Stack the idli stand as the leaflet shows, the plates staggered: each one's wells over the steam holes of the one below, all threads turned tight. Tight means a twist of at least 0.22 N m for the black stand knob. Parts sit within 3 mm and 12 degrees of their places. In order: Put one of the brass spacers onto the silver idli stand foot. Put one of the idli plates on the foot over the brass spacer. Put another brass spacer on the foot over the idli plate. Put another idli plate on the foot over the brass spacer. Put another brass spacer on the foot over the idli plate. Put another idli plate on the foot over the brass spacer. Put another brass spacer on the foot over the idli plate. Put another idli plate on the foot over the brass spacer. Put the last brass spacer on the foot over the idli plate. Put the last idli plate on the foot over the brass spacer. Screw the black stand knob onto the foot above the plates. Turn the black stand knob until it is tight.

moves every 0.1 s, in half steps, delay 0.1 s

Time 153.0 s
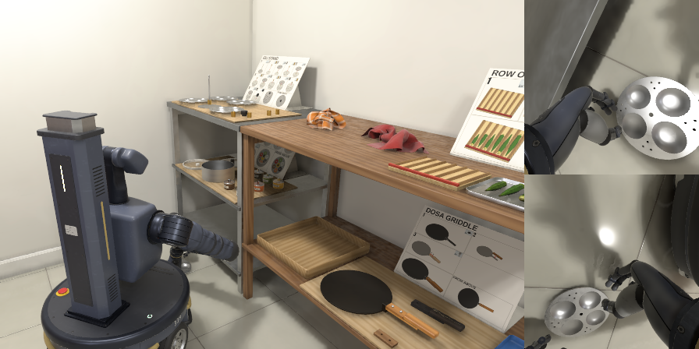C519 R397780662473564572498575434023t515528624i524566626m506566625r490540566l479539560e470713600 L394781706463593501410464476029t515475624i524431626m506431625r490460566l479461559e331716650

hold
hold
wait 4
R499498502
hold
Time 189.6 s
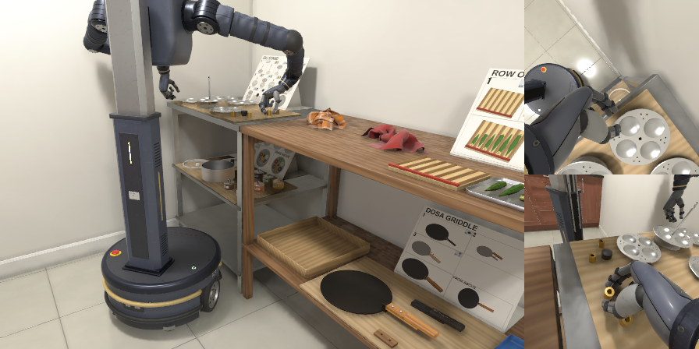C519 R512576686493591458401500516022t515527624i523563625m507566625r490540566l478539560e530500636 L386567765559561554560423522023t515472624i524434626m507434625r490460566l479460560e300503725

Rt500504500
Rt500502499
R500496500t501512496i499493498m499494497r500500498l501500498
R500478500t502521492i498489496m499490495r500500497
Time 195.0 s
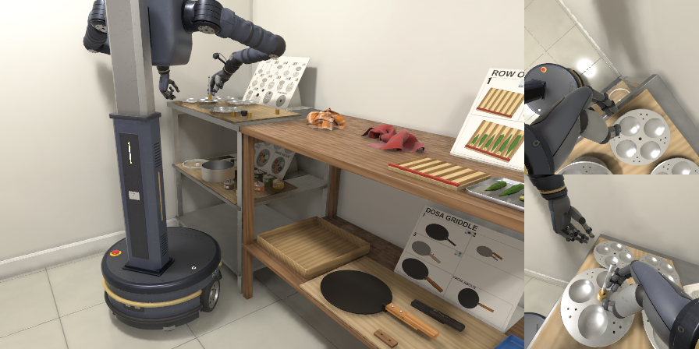C519 R439561746466592482449498586022t514528624i523564625m506564625r490543556l478542551e516504672 L386567765559561554560423522023t515472624i524434626m507434625r490460566l479460560e300503725

R493468590512472481500t501498500i500503500r500498507l501498505
R460502609519458473500m500502500r500500504
R452534603524450471500i501501500r500500504l500500502
R457552584528452472500r500500502l500500502e397512572 L497500501
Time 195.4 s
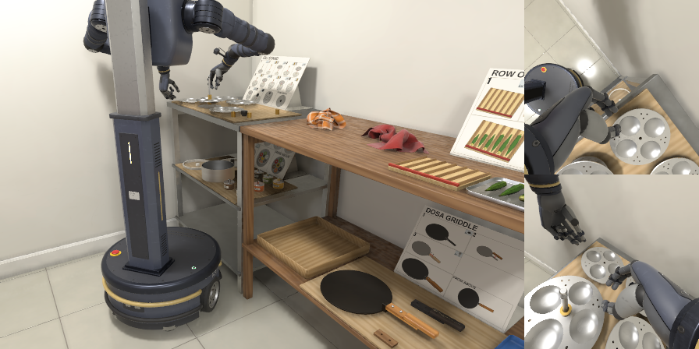C519 R437557767484598486429499570028t515525624i523568625m507569625r490541562l479540556e504501686 L386567765559561554560423522023t515472624i524434626m507434625r490460566l479460560e300503725

R473554554525462480500r500500502e423514545
R486540531518476488500r500500502l500500502
R495524513511488494500
R498508506r500499501l500500501
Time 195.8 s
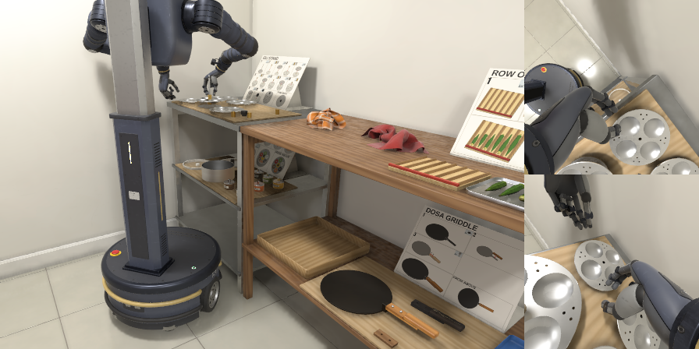C519 R432567778499600499414500550029t515525624i524569625m507569625r490541565l478540558e487504697 L386567765559561554560423522023t515472624i524434626m507434625r490460566l479460560e300503725

Rr500499501
R498500499500500500500
Rl501499501
hold
R500502500
R500514500
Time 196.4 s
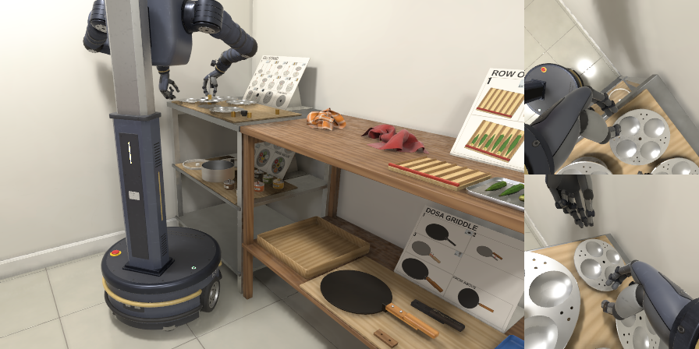C519 R432568778500600500413500550029t515525624i524569625m507569625r490540566l479539560e486505698 L386567765559561554560423522023t515472624i524434626m507434625r490460566l479460560e300503725

R500526500 L500500500500498500500
R500528500
R500524500 L502500501500500500500
R501524498 L510506508
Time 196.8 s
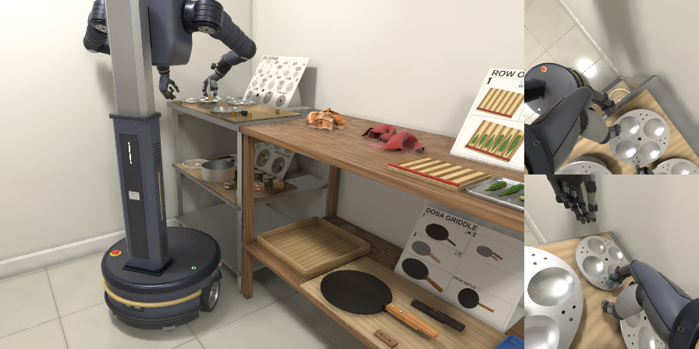C519 R432572778500600500413500550029t515525624i524569625m507569625r490540566l479539560e484507698 L386567765558561554560423522023t515472624i524434626m507434625r490460566l479460560e300503725

R501522498 L520510516
R501516498 L526514523500502500500
R500508500 L529516524
L527518523
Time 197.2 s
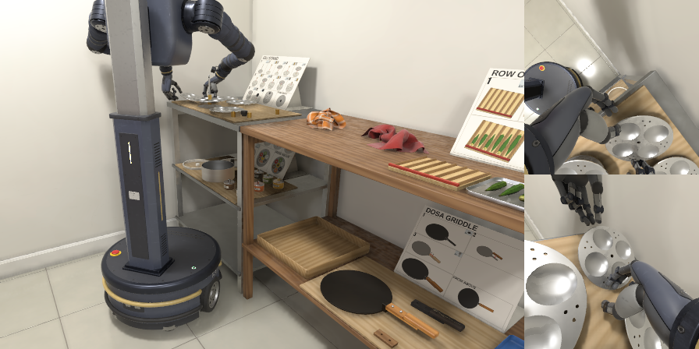C519 R432576778499600501413499550028t515525624i524567625m507569625r490540566l479539560e483509697 L389569768559561554560423522023t515472624i524434626m507434625r490460566l479460560e304505727

Ri500503501 L523516519
L513508511
Ri500504501
hold
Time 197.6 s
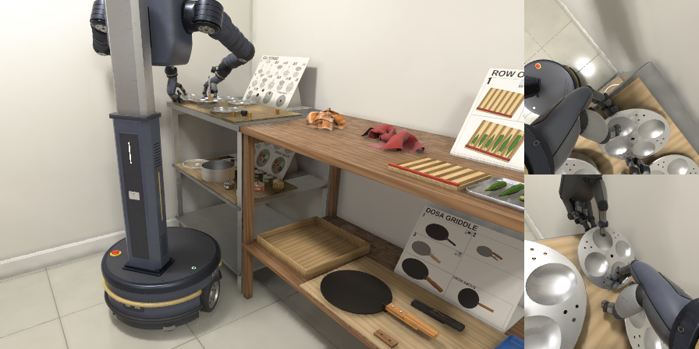C519 R432576778499600500413499550028t515525624i524567625m507569625r490540566l479539560e482509697 L394572772559561554560423522023t515472624i524434626m507434625r490460566l479460560e309507729

Ri500505501
R499500502500500500500
hold
R500502500i500505501
hold
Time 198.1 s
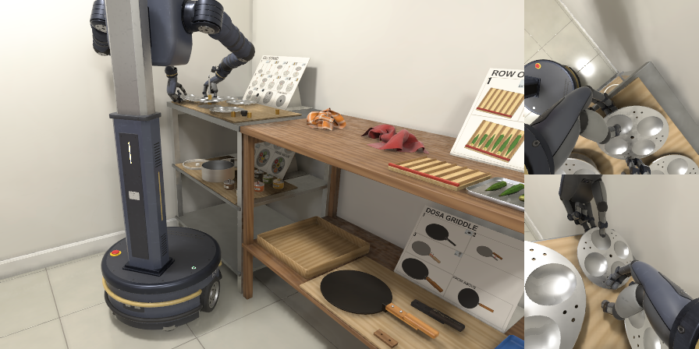C519 R432575778499600501413499550028t515525624i523568625m507569625r490540566l479539560e483509697 L394572772559561554560423522023t515472624i524434626m507434625r490460566l479460560e309507729

R500500500500500500500
Ri501504501
hold
hold
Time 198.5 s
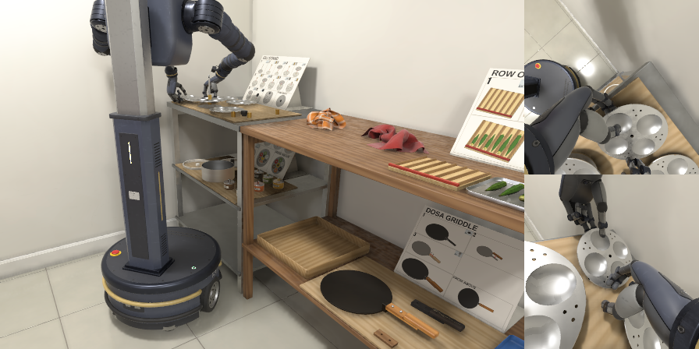C519 R432575778498600501413498550029t515525624i523569625m507569625r490540566l479539560e483509697 L394571772559561554560423522023t515472624i524434626m507434625r490460566l479460560e309507729

Rt500498500i500505501m500501500 Lt500499500i500501500m500501500
R498508499499498497500 L502502501502498501500t500495500i500506500m500505500
R499512497i500505501 L504502501
Lt500495500i500506500m500505500
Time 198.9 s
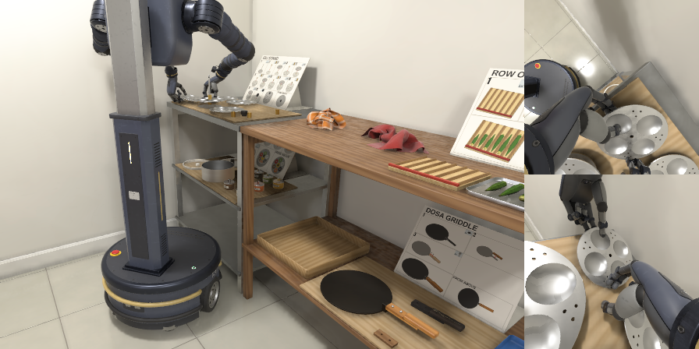C519 R432575778499600500413499549031t515524624i523570626m507570625r490540566l479539560e482509697 L394572772558560554560423522020t515471624i524436626m506436625r490460566l479460560e310507729

Ri501505501 L499502502500502500500t500496500i500506500m500505500
R501510498499500497500i501505501 Lt500496500i500506500m500505500
Lt500496500i500506500m500505500
Lt500496500i500502499m500505500
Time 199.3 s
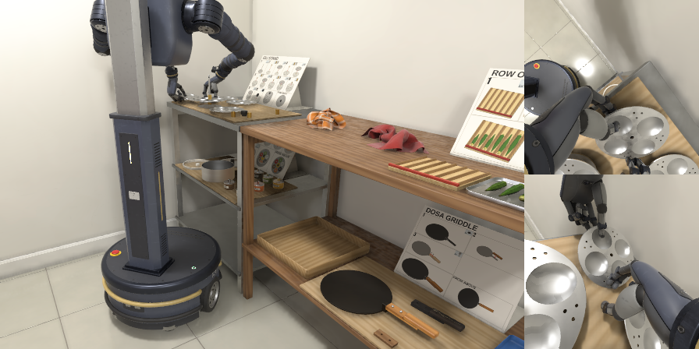C519 R432575778499600501413499549032t515523624i523570626m507570625r490540566l479539560e482509697 L394572772559560554560423521006t515464624i524444626m507443625r490460566l479460560e310507729

Lt500496500m500506500
Lt500495500m500500499
Lt500499500i500501500m500502499
Ri501505500 Lt501486494i498508497m499509495r500500499l500500498
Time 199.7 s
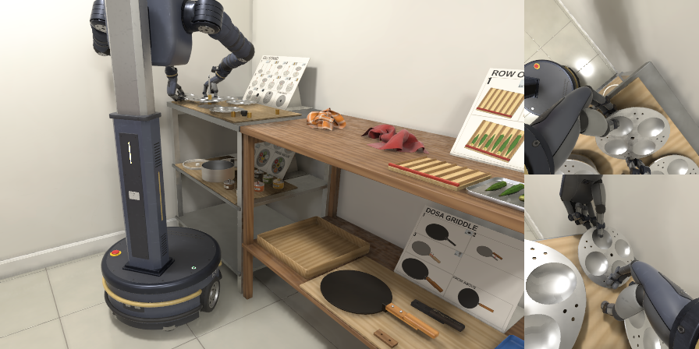C519 R432575778499600501413499549032t515523624i523570626m507570625r490540566l479539560e482509697 L394572772559560554560423521001t515461625i524445625m507445626r490460566l479460560e310507729

Lt504472486i496516493m498517491r500500497
L502500501t505463478i495520490m497521487l501500497
R501506498i501505501 Lt505464479m497520488r500500497
R510488495 Lr500500497l501500498
R526468493 L502496501t504471485i496515493m497517491l500500498
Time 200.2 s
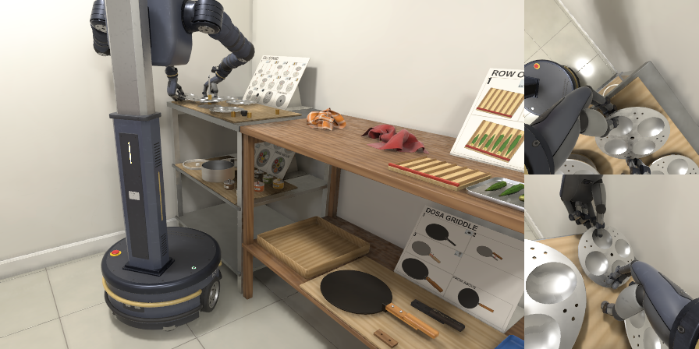C519 R432575778499600500413499549032t515523624i524571625m507570625r490540566l479539560e482509697 L394572772559560554560423521000t515459624i524447625m507447625r490460563l479460557e310507729

R559448486500502500500i500499500 L500482500t503475488i496513495m498514493r500500497l500500498
R587442469497504501500i499496499 L501466498l500500498
R601460443494506504500i499495499e594478444 L502454494501498498500m496515492r500499497l500499498
R601482421489510506500e597484426 L508450490501494498500t504472486i497513494l500499498
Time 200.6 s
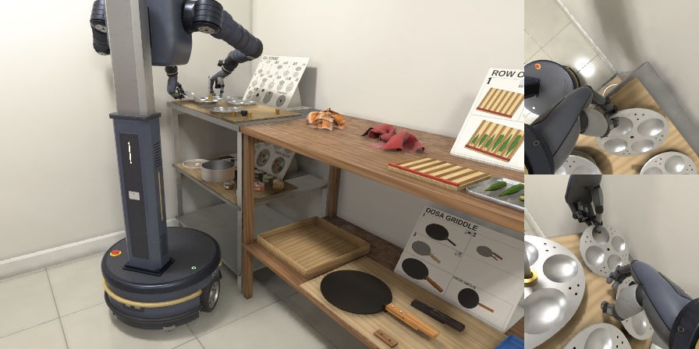C519 R444566775500600500414500550033t515523624i524573626m507570625r490540566l479539560e494505692 L394568772559561554560423521000t515460624i524447625m509447625r490460559l479460555e309506730

R599496410486514508500 L517448479500482494500t504468483i497515493m495517491l500499498
R597502404486514509500 L531446465498472489500t505465480i496516492m495518489r500499499l500499498
R596504402486514509500 L539444455499464487500t505463478m495519488
R596504402486514509500e562490402 L545444451501460485500m496520488r499499499
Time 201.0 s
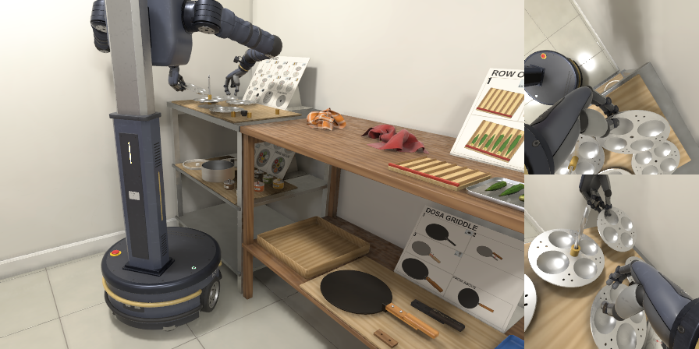C519 R466564756494599492419500558032t515523624i524570625m507570625r490540566l479539560e515503674 L398557768554558561553420529000t515460624i527449625m508447625r490459557l478459552e311503731

R596506402488516510500e553486401 L547444450502456484500r499499499
R596504402487516512500e544482401 L548442448503454482500
R596504402487514512500 L551440445505452482500
R595504404488514510500 L551442447506452483500
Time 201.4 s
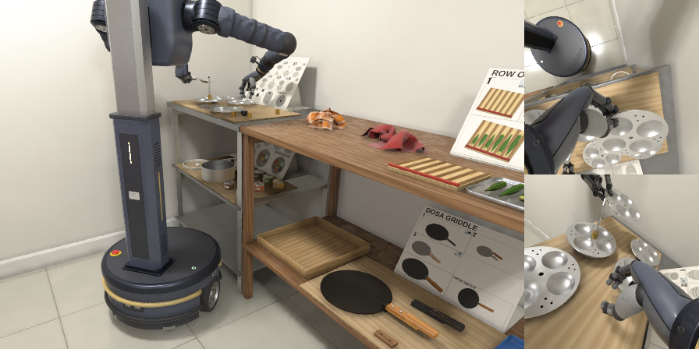C519 R487565734485597484426500568032t515523624i524570625m507570625r490540566l479539560e527500651 L408544757538552576531415542000t515460624i526449625m506447625r490458556l478458551e323505735

R595504404488514510500 L540454458507462488500e576490514
R593504403489514513500 L526470471505474491500e551474513
R590502406489514511500 L512484485504486495500e524476509
R582502414490512509500 L504494495e510480506
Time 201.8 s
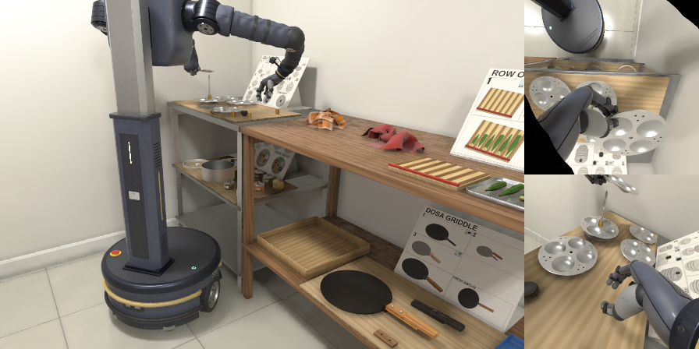C519 R508565712474594478434499575032t515523624i524570625m507570625r490540566l479539560e532496632 L416534748519546587510411545000t515459624i526449625m506447625r490458556l478458551e339502738

R563502436493510508500 Lt507463479i494516492m498519489r500499499e503488503
R542502458495506507500
R521502478497502503500
R507502494 Li499519490
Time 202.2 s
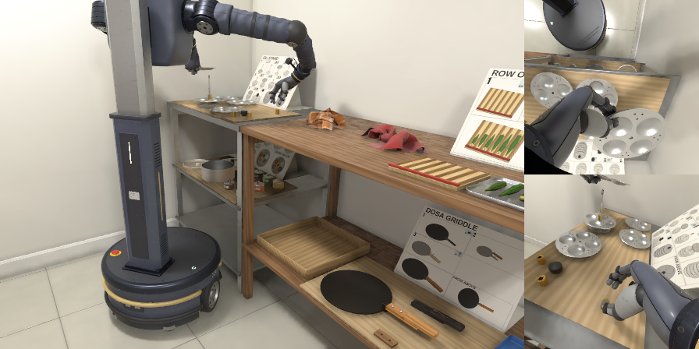C519 R522566697466591476440499580032t515523624i524570625m507570625r490540566l479539560e532492623 L416533747518545587509411544000t514460624i520447625m506448625r490457556l478458551e341500739

Li500520490m498516490
hold
hold
L499500497503502508500e509480505
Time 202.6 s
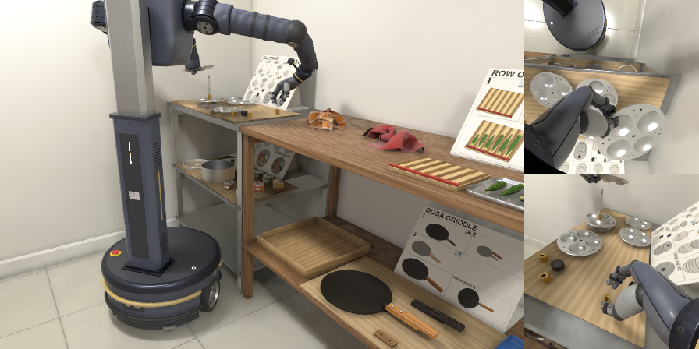C519 R522566696466591475441500580032t515523624i524570625m507570625r490540566l479539560e532492623 L416533747518545587509411544000t516460624i522447625m507449624r490457556l478458551e341500739

L499500497507504516500e520458510
L500500494510508525500e534444511
R501500498 L502500488510510530500e546436509
L517500472507506520500t504463478i497519490m498515491e559440503
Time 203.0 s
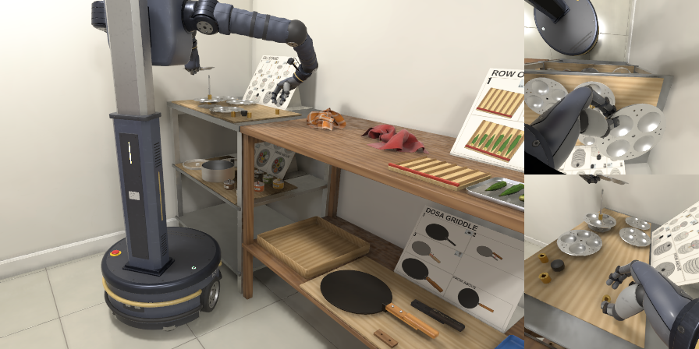C519 R522566696466591475440500580032t515523624i524570625m507570625r490540566l479539560e532492623 L416533747516543589521411540000t516460624i522447625m507449624r490457556l478458551e345492741

L532502457503502508500e565452497
L537504448501500503500e567468492
L538502446e566468489
L539502449e563478486
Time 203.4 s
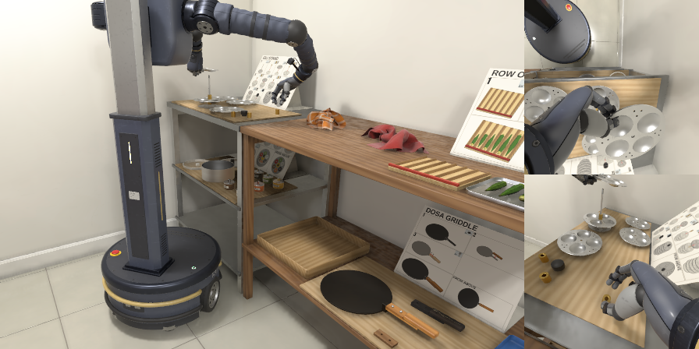C519 R523566696466591475440500580032t515523624i524570625m507570625r490540566l479539560e532491623 L422534739514541590530412536000t516460624i522447625m506449625r490457556l478458551e359482740

L537502450e555502485
L530502460e542522486
L522502470e533522487
L511500483
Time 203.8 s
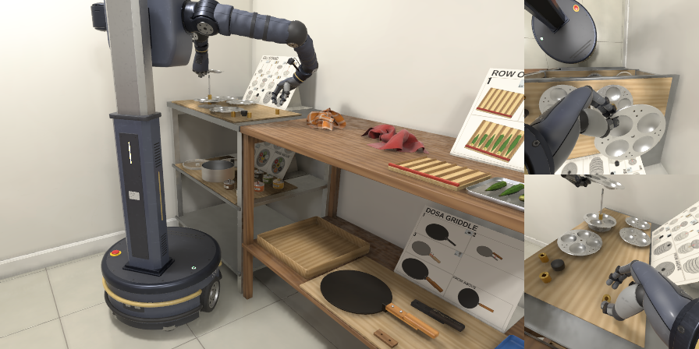C519 R523566696466591475440500580032t515523624i524570625m507570625r490540566l479539560e532492622 L430534728514542590530412536000t516460624i522447625m506449625r490457556l478458551e371481737

hold
L500500500t503463479i497519491
hold
hold
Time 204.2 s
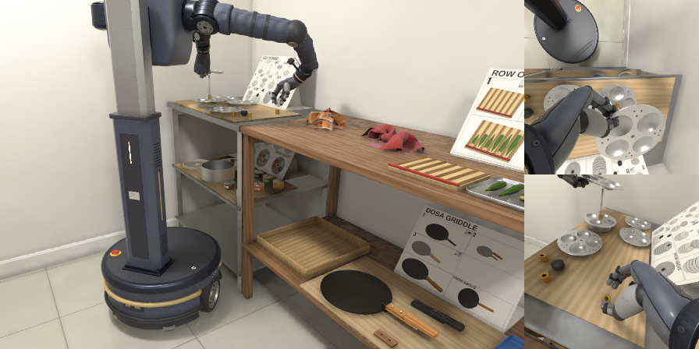C519 R523566696466591475440500580032t515523624i524570625m507570625r490540566l479539560e532492623 L431535726514542590530412536000t515460624i522447625m506449625r490457556l478458551e374482736

hold
R500510500 L500496500501498492500e497484501
R500524500 L500498500499496485500e492472503
R498532499 L500508500
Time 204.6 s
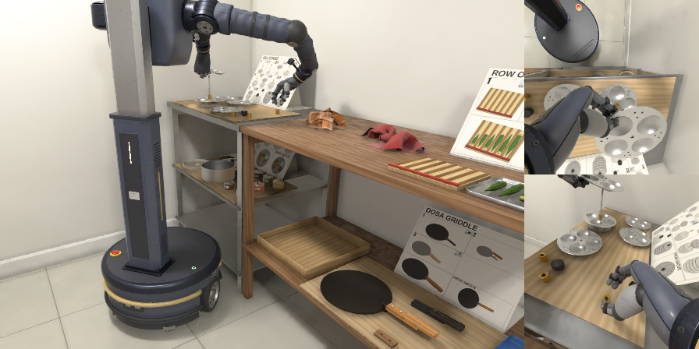C519 R523567696466591475440500580032t515523624i524570625m507570625r490540566l479539560e532492623 L432534726514541590528411536000t515459624i523447625m506448625r490457556l478458551e373481736

R498534499 L498520499
R500532500 L500524500
R500526500 L500524500
R501514498 L498526499
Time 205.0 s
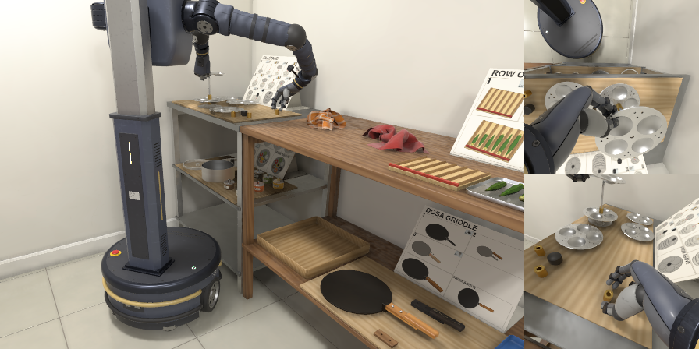C519 R522574696466591475440500580032t515523624i524570625m507570625r490540566l479539560e532495625 L432538726515541590524410537000t515459624i523447625m506448625r490457556l478458551e373481736

L499532497498500499500
R498498499 L500552500491500501500
L501570503489500502500
L501572503489500502500e491552496
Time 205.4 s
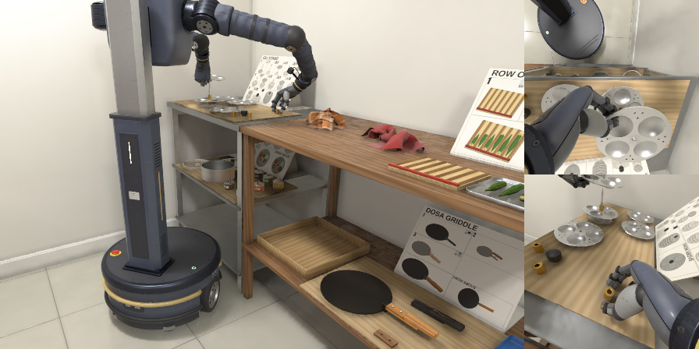C519 R522576696466591475440500580032t515523624i524570625m507570625r490540566l479539560e532496626 L432547726515544589524412540000t515459624i523447625m506448625r490457556l478458551e372486736

L500564500489500500500e489548496
L499548502493502502500e493530497
L499532502496502500500
L500514500
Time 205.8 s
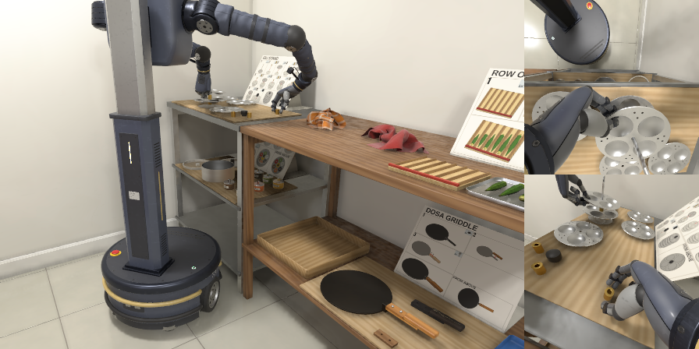C519 R522576696466591475440500580032t515523624i524570625m507570625r490540566l479539560e532496626 L432561726514551585525415546000t515459624i523447625m506448625r490457556l478458551e371495735

hold
L500500500500500500500t502464479i496518491m499516491
hold
Rt500503500i500497500m500496500 Lt501472486i497514494m499512494
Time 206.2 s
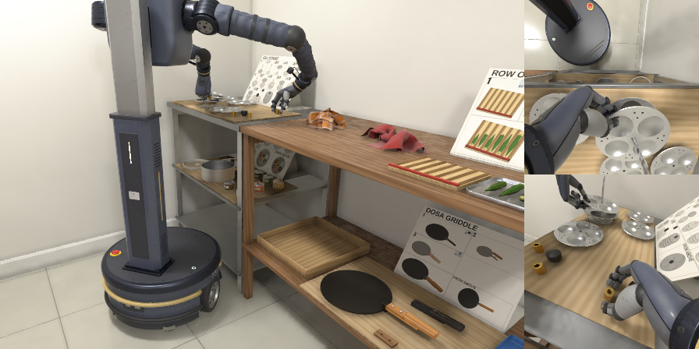C519 R522576696466591475440500580032t515523624i524570625m507570625r490540566l479539560e532496625 L432563726514552584525416548000t515459624i523447625m506448625r490457556l478458551e371496735

Rt500507500i500493500m500493500 L499498502500500500500t500490496i500505498m500504498
R500500500500498500500t501510498i500496499m500496499r500500499l500500499 L499498502500498500500t501501500i500499500m501500500
R500500500500500500500t500501500i500499500m500498500r500500499l500501500 Lt500502500i500498500m501498500
Rt500502501i500497501m500496501r499500500 L502500501500502500500t500503500i500497500m500497500
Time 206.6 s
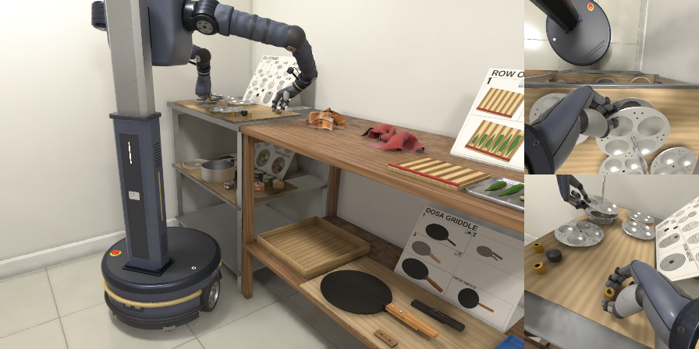C519 R523576696466591475440500580020t515529624i524565625m507565625r490540566l479539560e532496626 L432563726514552584525416548000t515461624i524446625m506447626r490457556l478458551e370496735

Rt499500501i500498501m500497501r500500501 Lt500503500i500496500m500496500
Rt500503500i500495500m500496500 L499500497t500512500i501487499m500486499r500502504l501502502
Rt501510497i499494498m499494498r500500499l500500499 L493500480i500486500r500501504l501503503
R500496500t502518494i499491497m499491496r500500497l500500497 L488498459t500509500i500491500r500502507l500502505
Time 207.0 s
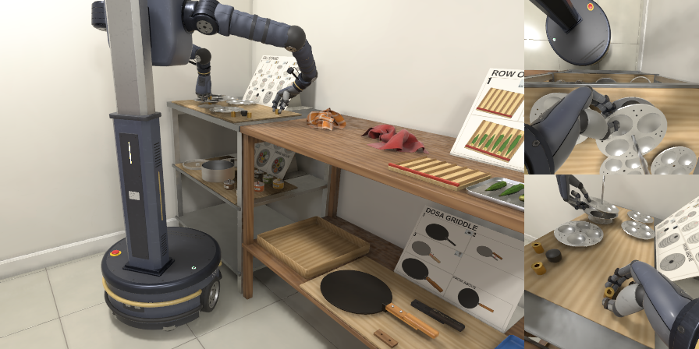C519 R523576696466591475440500580017t515530624i524563626m507562626r490540566l479540560e532496626 L432563726514552584525416548011t515466624i524440625m506441625r490458556l478459552e371496735

R500478500t502520493i499492497m499490495 L487486446e512514492
R495456502t501518494m500491496r500500497l501500497 L489472440496494500500r500500504l501500503e509534487
R475442514m500491496r500500497l501501498 L504468450482472502500r500500502l501500502e510550480
R452440531t501516494l501501498 L519472467467450502500r500500502e515546478
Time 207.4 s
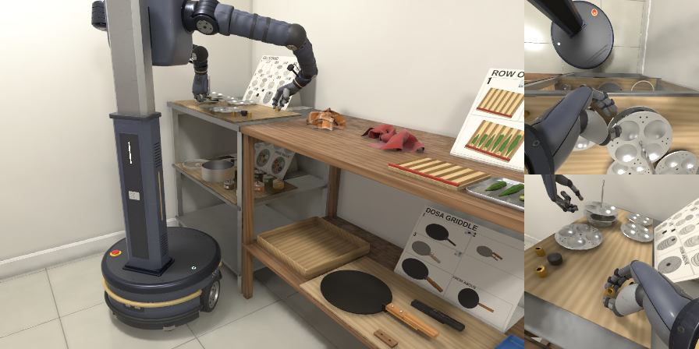C519 R522571696466591475440500580011t516534623i524560625m506560625r490540563l479540557e532494624 L429560715513553584525417549029t515475624i524431625m506431625r490460563l478461557e372500733

R426444548t501515495r500500497l500500498 L528482483460440498500r500500502l500500502e510532485
R403450563t500514496i499494498m500492497l500500498 L531494493458438492500e501508496
R394452570t500513496r500501497l500500498 L529498496459438489500r500500501e491492507
R392452570t500512496m500493497r500501497l500501498e498506551 L526500499461438485500e477486515
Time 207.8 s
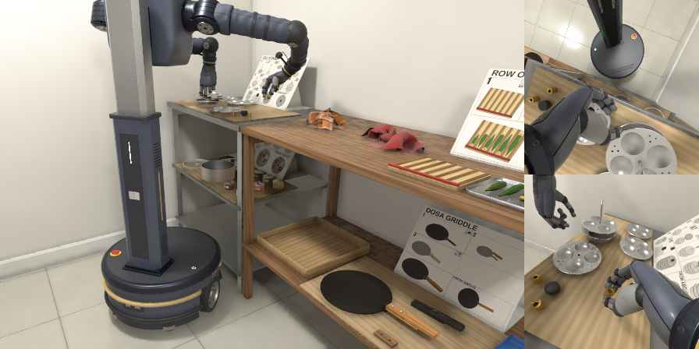C519 R507559706466591475440500580011t516534624i524560625m506560625r490540560l479540554e532492626 L434556709482575564496435576029t515475624i524431625m506431625r490460566l479461559e374507730

R391454567t500511496i499495498l500501498e496506561 L524502499461438479500e460504515
R392452568t500510497i499496499m500494497r500501498 L522504500465438474500
R392452568t500509497l500501499 L517510500468440471500
R392454570t501511497r500501499 L515512499472440468500
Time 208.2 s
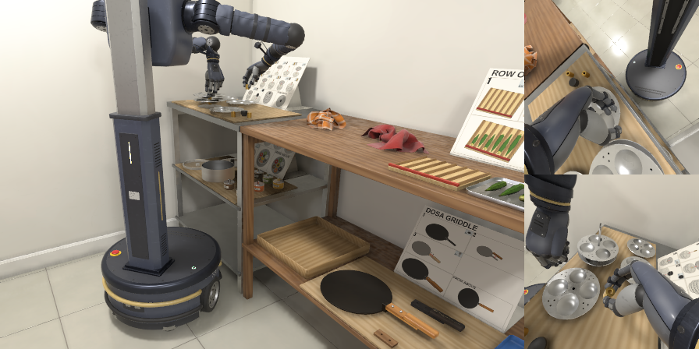C519 R483548721466591475440500580012t515533624i524560624m506561625r490541557l478541552e531494639 L439557707473592527451462578029t515475624i524431625m506431625r490460566l479461559e367508733

R392454570r499502499 L511514498475440465500
R392454568e468494593 L510516497478440462500e413572471
R396456565e462486593 L508518495484442459500e411576457
R404458560500502500500 L507520494489442457500
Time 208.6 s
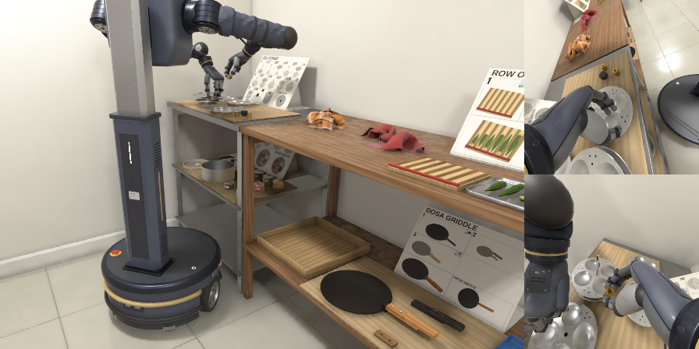C519 R459538737466591475440500580012t515533624i524560625m507561625r490543556l478542551e526495659 L443561706492600499414494551029t515475624i524431625m506431625r490460566l479461559e350522729

R428468543 L505520493495444457500
R453480527t501510497 L505520491498450461500
R478490513 L505516491499462470500
R494496504 L503512493502474479500
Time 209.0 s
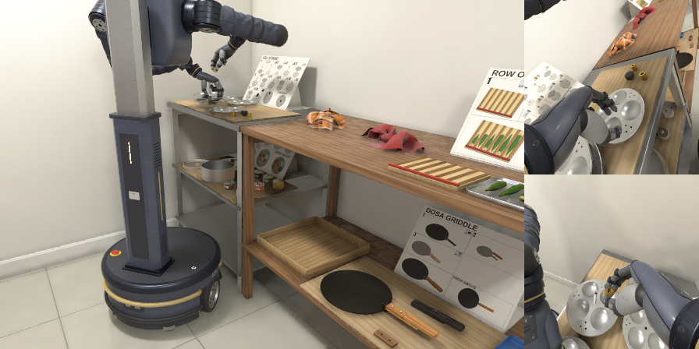C519 R442531747466591474441501581012t515533624i524560625m507561625r489543556l478542551e517492675 L446565704527596496404528507029t515475624i524431625m506431625r490460566l479461559e330540712

L503506497504486491500
hold
L500500500501500498500
hold
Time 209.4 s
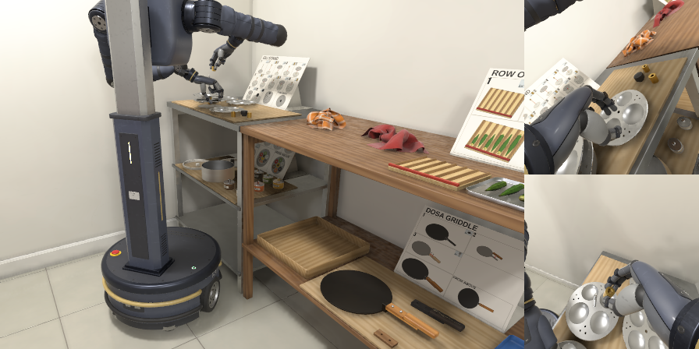C519 R441531748466591475441500581012t515533624i524560625m507561625r489543556l478542551e517492675 L447566704534594500406534499029t515475624i524431625m506431625r490460566l479461559e329543708

hold
hold
hold
R489500489505500498500
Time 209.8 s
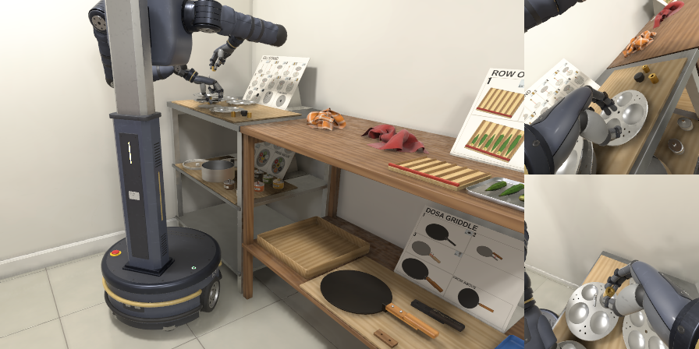C519 R441531748466591475441500581012t515533624i524560625m507561625r489543556l478542551e517492675 L446566704534594500406534499029t515475624i524431625m506431625r490460566l479461559e329544708

R476502480509498493500
R473502477510498491500
R476504480509500493500
R485510488506500496500
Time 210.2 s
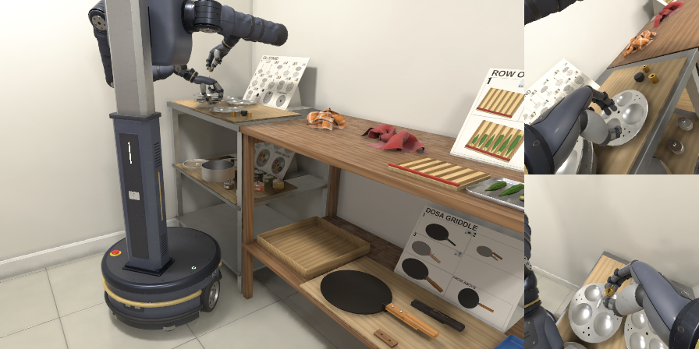C519 R437531744471594480440498580012t515533624i524560625m507561625r489543556l478542551e518492674 L446566704534594500406534499029t515475624i524431625m506431625r490460566l479461559e329543708

R495514496
R500516500
R500518500
R500526500
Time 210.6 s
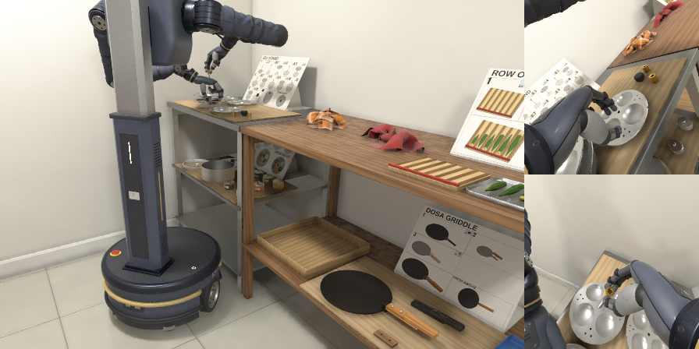C519 R436535743472594482440497580012t515533624i524560625m507561625r489543556l478542551e518493674 L446566704534594500406534499029t515475624i524431625m506431625r490460566l479461559e329543708

R500538500e498510499
R500558500
R500574500
R500576500
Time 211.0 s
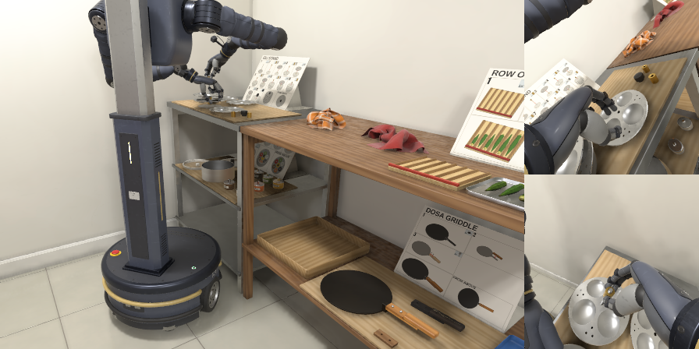C519 R436545743472594482440498580012t515533624i524560625m507561625r489543556l478542551e517496673 L446566704534594500406534499029t515475624i524431625m506431625r490460566l479461559e329543708

R498564499
R501546498
R501530498
R500514500
